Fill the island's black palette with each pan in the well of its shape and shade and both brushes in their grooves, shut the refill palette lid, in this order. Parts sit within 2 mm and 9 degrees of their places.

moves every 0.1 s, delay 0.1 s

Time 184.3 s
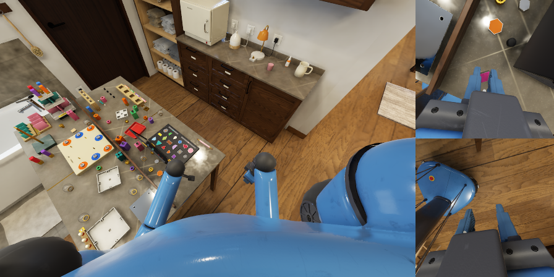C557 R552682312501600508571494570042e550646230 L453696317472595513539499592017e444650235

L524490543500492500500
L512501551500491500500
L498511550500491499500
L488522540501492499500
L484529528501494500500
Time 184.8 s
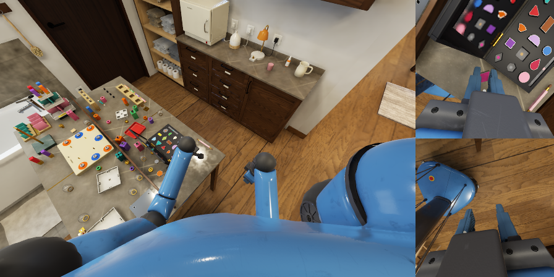C558 R552682311501600508571494570042e550646230 L461693339470595507524501597017e452646260

L486527517
L490520509
L495511504501500500500
hold
hold
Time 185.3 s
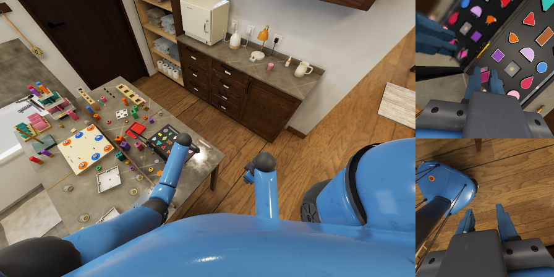C557 R552682312501600508571494570042e550646230 L455704349470595506518500598017e453644268

hold
L499506499
L499512499
L500517500
L500519500
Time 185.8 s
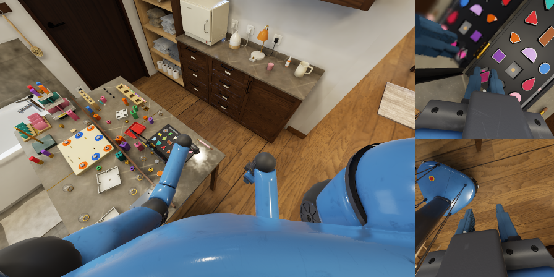C557 R552682312501600508571494570042e550646230 L455707349470595506518500598017e452644268

L500515500
L500509500
L500504500
hold
hold
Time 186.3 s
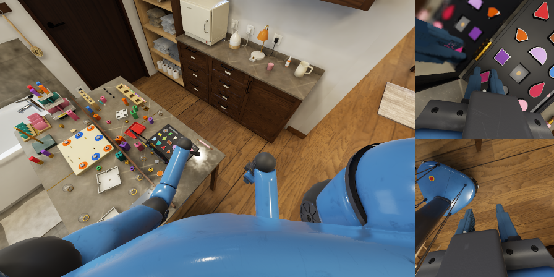C557 R552682311501600508571494570042e550646230 L455714349470595506518500598017e453644269

L500500500500500500510
L500500500500500500505
hold
hold
hold
hold
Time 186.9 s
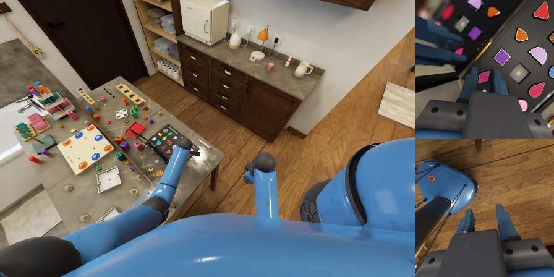C557 R552682311501600508571494570042e550646230 L455714349470595506518500598022e453644269

hold
hold
L500488500499503499500
L498474501499507498500
L492460504498516497500
L487450506496525495514
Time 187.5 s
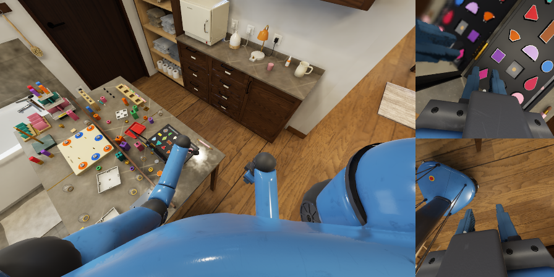C557 R552682311501600508571494570042e550646230 L454706349472596507527500596022e452644268

L485447508496531494500
L484449508497535494500
L483452507498537495500
L482455506500538496500
L480458503504538497500
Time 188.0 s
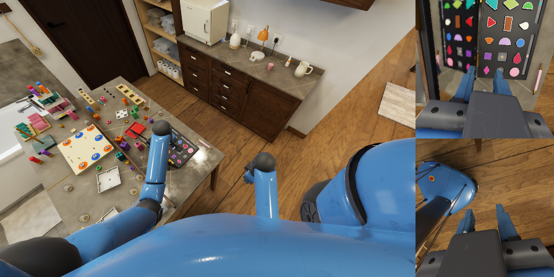C557 R552682311501600508571494570042e550646230 L446679353490598515579499562036e447644268

L477461500508538498500
L472468494510537500500
L467475488511536501500
L462486482510536502500
L460498479508535503500
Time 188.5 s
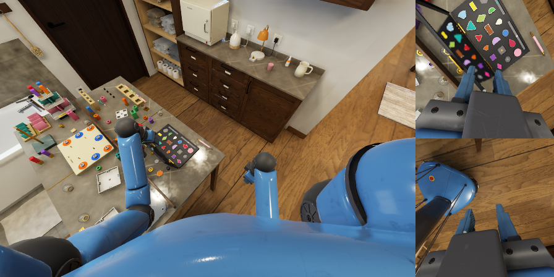C557 R552682312500600508571494570042e550646230 L430661350508594532600493495036e440645265

L463515479504534503500
L467529482502533502500
L474542486503530501500
L483551491504526500500
L496553501503516500500
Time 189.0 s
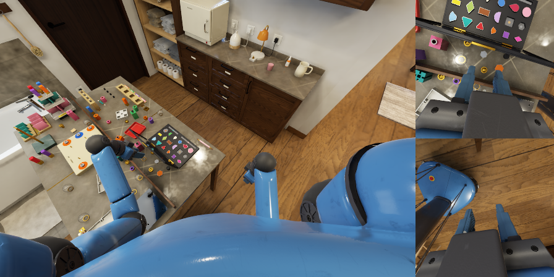C557 R552682311501600508571494570042e550646230 L412675341526592530578498438036e434647258

L507549509501506501500
L511538510
L509525508
L505512505
hold
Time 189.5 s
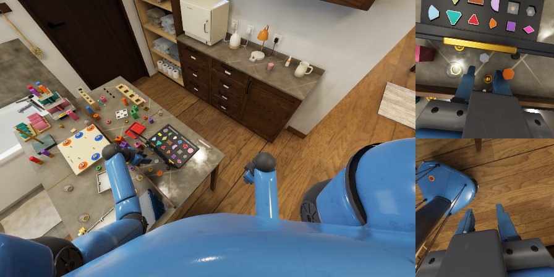C557 R552682311501600508571494570042e550646230 L415696344529592528572499430036e435647256

L499499500501500500500
hold
hold
L503507502
L505516505
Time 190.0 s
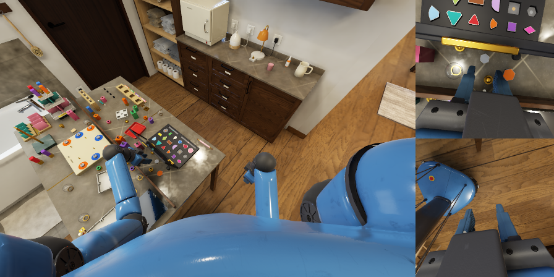C557 R552682312501600508571494570042e550646230 L415697345528591529572500430036e435647257

L508528508
L511535511
L510533510
L508526508
L506517505
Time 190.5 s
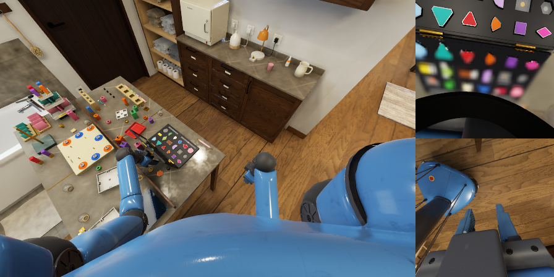C557 R552682311501600508571494570042e550646230 L420713349529591529572500430036e435646259

L503509503
L501504502
hold
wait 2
L500499499500500500484
hold
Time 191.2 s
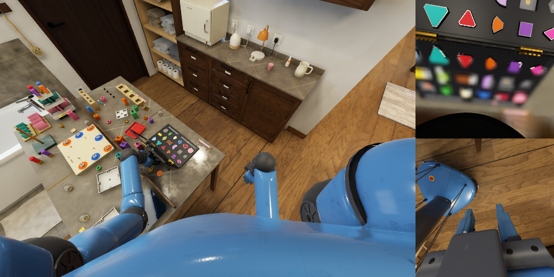C557 R552682311501600508571494570042e550646230 L421717351528591529572500430036e435646261

hold
L500500500
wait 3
L500500500500500500496
hold
hold
L497489497
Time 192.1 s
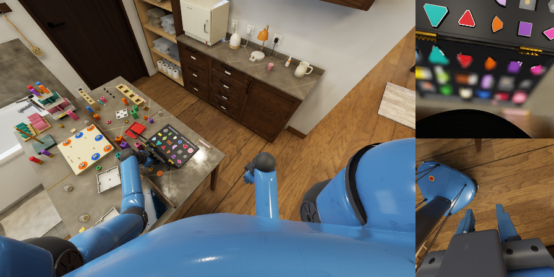C557 R552682312501600508571494570042e550646230 L421716350529591529572500430024e435646261

L493475492
L488459487
L484448483499499500500
L485443482495491500500
L489443482491482499500
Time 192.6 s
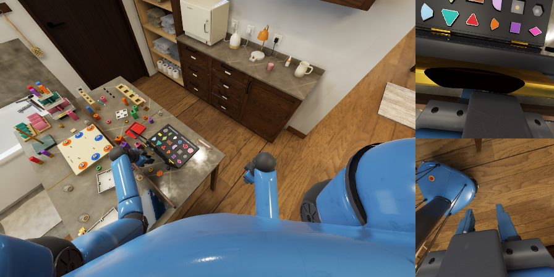C557 R552682311501600508571494570042e550646230 L416700345528591529572500431024e435647256

L497445485491474499500
L504447489492467500500
L514453494496464501500
L522460499500463501500
L530469506502462499500
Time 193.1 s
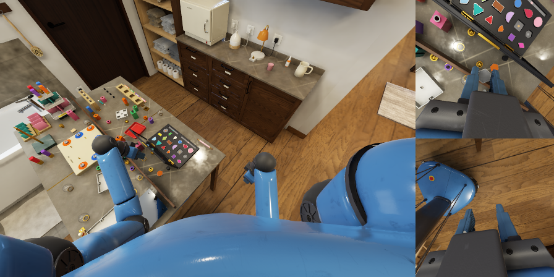C557 R552682311501600508571494570042e550646230 L416670338513595528597494476024e437648255

L536479513502462497500
L538490518501462495500
L538500520500461495500
L535512519497460495500
L532521516496460496500
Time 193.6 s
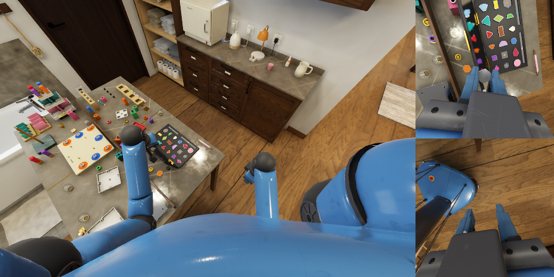C557 R552682312501600508571494570042e550646230 L435661345494594532588490547024e443647258

L528528514495461498500
L524532512493462500500
L520535510492464502500
L519536509492465505500
L519538509494466507500
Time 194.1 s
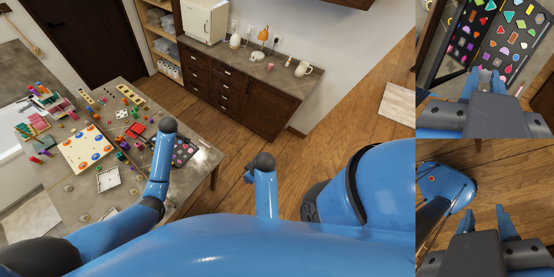C557 R552682312501600508571494570042e550646230 L450677353477597510533498594024e450643272

L520539509497468509500
L521541507500472509500
L521540505503477508500
L516530503504484505500
L510519502503491502500
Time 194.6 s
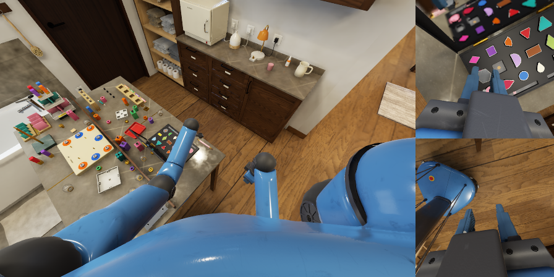C558 R552682311501600508571494570042e550646230 L461699357463592488477503597024e460633288

L505510501
L501503500500499500500
hold
hold
L500505499
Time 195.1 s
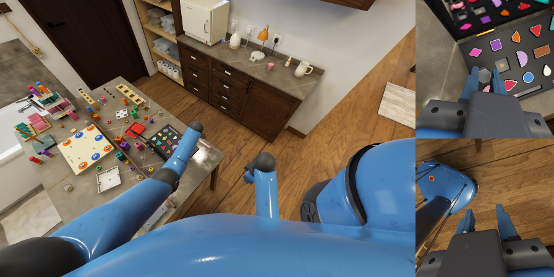C557 R552682311501600508571494570042e550646230 L464704358462591487469500595024e462630292

L500511499
L500517500
L500519500
L500515500
L500509500
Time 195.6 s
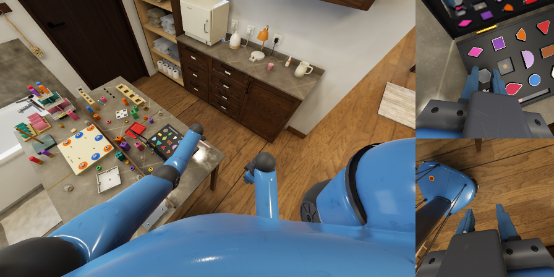C557 R552682312501600508571494570042e550646230 L464711357461591487469500595024e463627295

L500504500
hold
hold
hold
L499500500500500500510
L499500500500500500505
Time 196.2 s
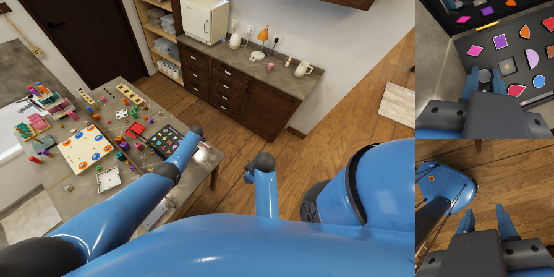C557 R552682311501600508571494570042e550646230 L464714357462592488469500595024e463626296

hold
hold
hold
hold
hold
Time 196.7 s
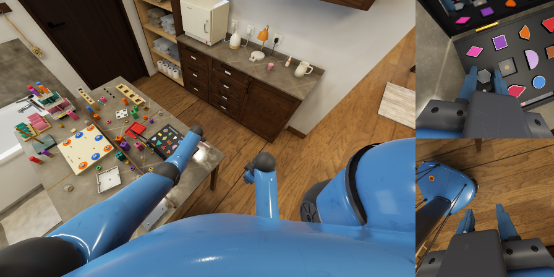C557 R552682311501600508571494570042e550646230 L463714357462592488469500595029e463626296

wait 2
L499489499500501499500
L497478498500504498500
L492475495499509494500
L488475492499513491500
L485474490500518488500
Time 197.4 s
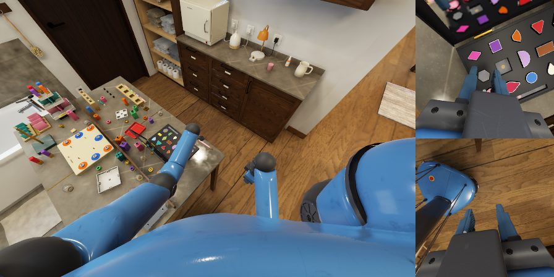C557 R552682311500600508571494570042e550646230 L461705356467594490478502598029e460633288

L482471489500524485500
L480469488501528484500
L479466487504530484500
L480468488505527486500
L484474490503519491500
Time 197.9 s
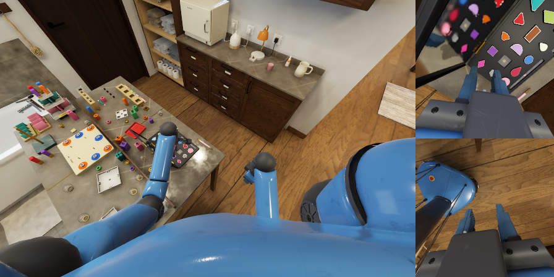C557 R552682311500600508571494570042e550646230 L451688350493600504526498596029e449643271

L490483493501510495500
L496493497
L499499500500501500500
hold
hold
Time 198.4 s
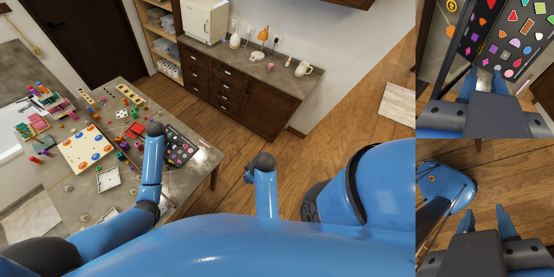C557 R552682311501600508571494570042e550646230 L447682348500600507539493592029e445645267

B501500500
B506498501
B514496502
B523495503
B529494503
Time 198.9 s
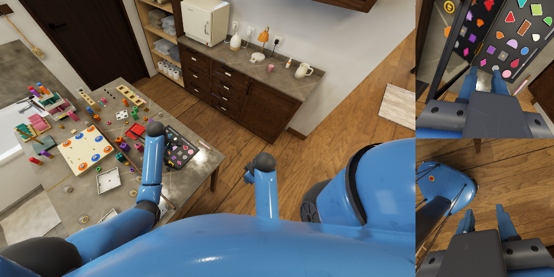C557 R552682312501600508571494570042e550646231 L447682349500600507539493592029e445645268

B533492503
B534491503
B533492504
B530493504
B525494503
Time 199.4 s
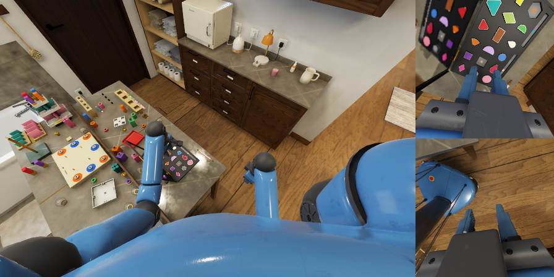C558 R552682311501600507571494570042e550646227 L447683347500600507539494592029e445645264

B519495502
L500499498 B512497501
hold
hold
hold
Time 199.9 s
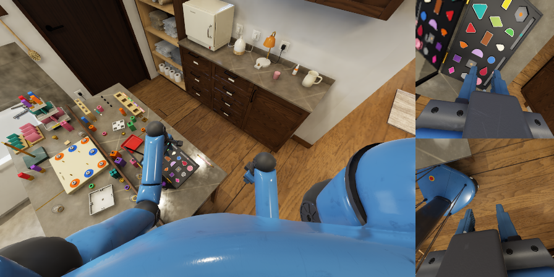C558 R552682311501600507571494570042e550646229 L447683347500600506539494592029e445645266

hold
hold
hold
hold
hold
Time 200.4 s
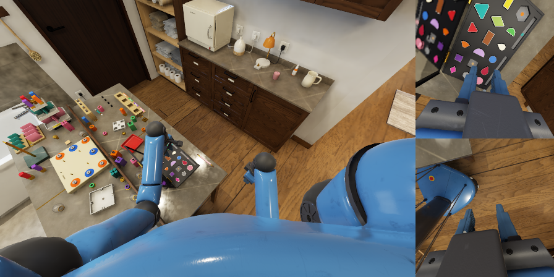C557 R552682311501600508571494570042e550646230 L447682348500600507539494592029e445645267

hold
hold
L495493494502502500516
L489485489504506500500
L483477483509514501500
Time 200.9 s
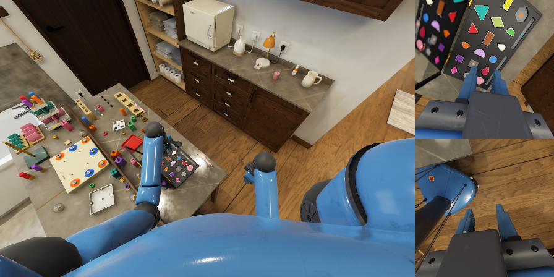C557 R552682312501600508571494570042e550646230 L446680346501600509541492591031e445645266

L479472478513521503500
L477469472515527506500
L478469467514532508500
L479473464511536511500
L479479464508537513500
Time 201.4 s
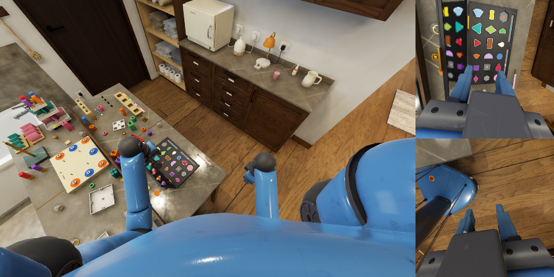C557 R552682312501600508571494570042e550646230 L434665332502595532579479557045e443649247

L479490463505537514500
L479501461501537515500
L480510461498537514500
L481516463497537513500
L484523466495537511500
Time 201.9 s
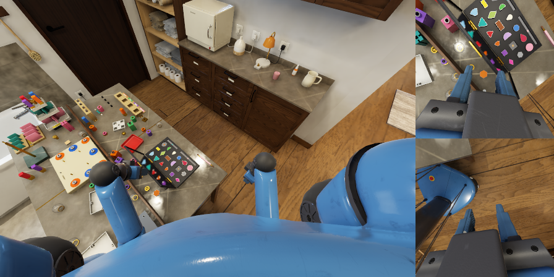C557 R552682311501600508571494570042e550646230 L423663311503593535599501489045e448649229

L489529469493536508500
L498535479492534504500
L507540490491532501500
L514544498492530499500
L517545502495526499500
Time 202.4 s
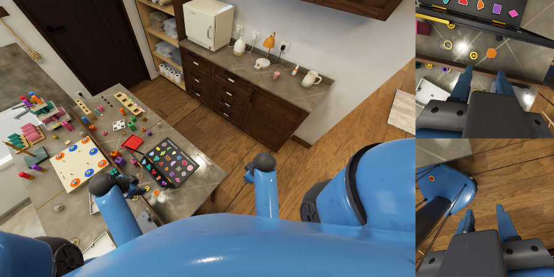C557 R552682312501600508571494570042e550646230 L421682300513598518572503431045e453648224

L515536503498516499500
L511524501500506500500
L505512500
L501503500500500500500
hold
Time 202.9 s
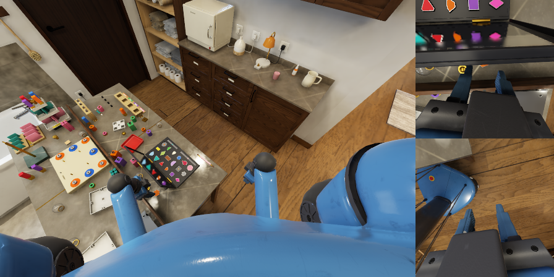C557 R552682312501600508571494570042e550646230 L427697300517598512556500417045e452648222

hold
hold
hold
hold
L500499501
hold
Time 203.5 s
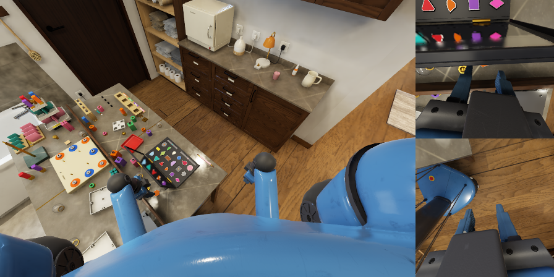C557 R552682311501600508571494570042e550646230 L427696300517598511556500417045e452648223

hold
hold
L500508500
L501517500
L503528502
